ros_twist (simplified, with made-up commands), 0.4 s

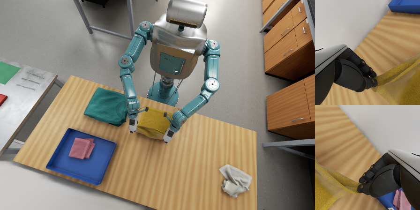R 701 -110 996, 0 0 -100, 99 15 0, 2, tips 15 34 125, 21 50 125, 4 51 126. L 699 118 997, 0 0 -100, -99 13 0, 0, tips 16 -35 125, 22 -50 125, 5 -48 126. Base. Camera 833 27 1887, -37 -4 -93, -28 96 7

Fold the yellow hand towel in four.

right_twist: {linear: {x: 0.000, y: 0.000, z: 0.000}, angular: {x: 0.00, y: 0.00, z: 0.00}}
right_gripper: {position: 0.000}
right_thumb: {thumb_x: 0.000, thumb_y: 0.000, thumb_z: 0.000}
right_index: {index_x: 0.000, index_y: 0.000, index_z: 0.000}
right_middle: {middle_x: 0.000, middle_y: 0.000, middle_z: 0.000}
left_twist: {linear: {x: 0.000, y: 0.000, z: 0.000}, angular: {x: 0.00, y: 0.00, z: 0.00}}
left_gripper: {position: 0.000}
left_thumb: {thumb_x: 0.000, thumb_y: 0.000, thumb_z: 0.000}
left_index: {index_x: 0.000, index_y: 0.000, index_z: 0.000}
left_middle: {middle_x: 0.000, middle_y: 0.000, middle_z: 0.000}
cmd_vel: {linear: {x: 0.000, y: 0.000}, angular: {z: 0.000}}
